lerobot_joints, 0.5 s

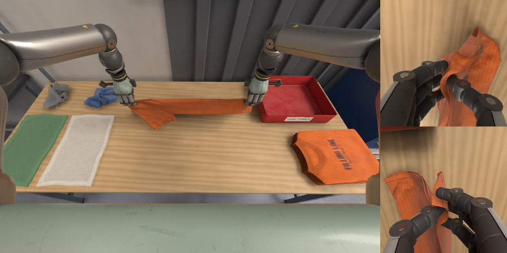R joints 98 32 -119 69 -69 15 -52, 637 -291 1011, -1 0 -100, -100 -1 1, 1, tips 0 -7 145, 23 -1 144, 0 11 147, -23 -1 144. L joints 96 32 -116 69 -71 13 -52, 633 285 1009, -2 0 -100, 100 0 -2, 2, tips 0 13 145, 23 -3 146, 0 -6 148, -23 0 147. Torso joints 868. Base. Head 0 57. Camera 128 0 1580, 54 0 -84, 0 -100 0
{"right_j1.pos": 98.2, "right_j2.pos": 31.6, "right_j3.pos": -119.3, "right_j4.pos": 69.1, "right_j5.pos": -68.8, "right_j6.pos": 15.4, "right_j7.pos": -51.7, "right_grip.pos": 1, "right_thumb_x.pos": 0.0, "right_thumb_y.pos": -7.5, "right_thumb_z.pos": 144.9, "right_index_x.pos": 23.0, "right_index_y.pos": -1.0, "right_index_z.pos": 143.8, "right_middle_x.pos": 0.0, "right_middle_y.pos": 10.9, "right_middle_z.pos": 147.4, "right_ring_x.pos": -23.0, "right_ring_y.pos": -1.0, "right_ring_z.pos": 144.2, "left_j1.pos": 96.3, "left_j2.pos": 31.8, "left_j3.pos": -115.6, "left_j4.pos": 68.8, "left_j5.pos": -71.4, "left_j6.pos": 13.5, "left_j7.pos": -52.1, "left_grip.pos": 1, "left_thumb_x.pos": 0.0, "left_thumb_y.pos": 13.0, "left_thumb_z.pos": 145.2, "left_index_x.pos": 23.0, "left_index_y.pos": -2.6, "left_index_z.pos": 145.7, "left_middle_x.pos": 0.0, "left_middle_y.pos": -6.3, "left_middle_z.pos": 147.6, "left_ring_x.pos": -23.0, "left_ring_y.pos": -0.3, "left_ring_z.pos": 146.5, "t1.pos": 867.7, "forward.pos": 0.0, "left.pos": 0.0, "turn_left.pos": 0.0, "pan.pos": 0.0, "tilt.pos": 57.3}

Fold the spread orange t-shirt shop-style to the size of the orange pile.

{"right_j1.pos": 107.6, "right_j2.pos": 33.0, "right_j3.pos": -121.7, "right_j4.pos": 75.2, "right_j5.pos": -74.4, "right_j6.pos": 21.6, "right_j7.pos": -49.9, "right_grip.pos": 0, "right_thumb_x.pos": 0.0, "right_thumb_y.pos": 7.3, "right_thumb_z.pos": 137.5, "right_index_x.pos": 23.0, "right_index_y.pos": -2.4, "right_index_z.pos": 143.6, "right_middle_x.pos": 0.0, "right_middle_y.pos": -0.7, "right_middle_z.pos": 143.7, "right_ring_x.pos": -23.0, "right_ring_y.pos": -3.3, "right_ring_z.pos": 143.1, "left_j1.pos": 107.4, "left_j2.pos": 32.8, "left_j3.pos": -121.5, "left_j4.pos": 75.5, "left_j5.pos": -74.8, "left_j6.pos": 21.8, "left_j7.pos": -49.1, "left_grip.pos": 0, "left_thumb_x.pos": 0.0, "left_thumb_y.pos": -2.8, "left_thumb_z.pos": 137.4, "left_index_x.pos": 23.0, "left_index_y.pos": 3.1, "left_index_z.pos": 143.7, "left_middle_x.pos": 0.0, "left_middle_y.pos": 3.7, "left_middle_z.pos": 143.2, "left_ring_x.pos": -23.0, "left_ring_y.pos": 6.8, "left_ring_z.pos": 143.2, "t1.pos": 867.7, "forward.pos": -0.2, "left.pos": -0.1, "turn_left.pos": 0.0, "pan.pos": 0.0, "tilt.pos": 57.3}
